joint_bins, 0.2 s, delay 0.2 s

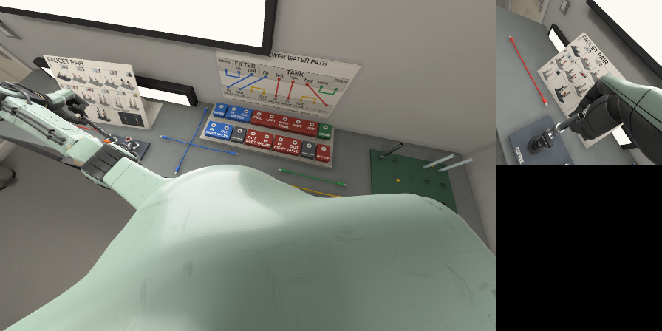R joints -41 62 46 -29 -80 42, 751 474 1092, 5 -4 -100, 100 -6 5, 6, tips 21 40 149, 21 75 150, 8 54 83, -13 51 75. Torso joints 684. Base. Camera 86 -20 1641, 38 -14 -91, -34 -94 0

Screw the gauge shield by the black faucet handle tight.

128 128 128 128 128 128 5 120 133 128 135 124 128 128 128 128 128 128 128 128 128 128 128
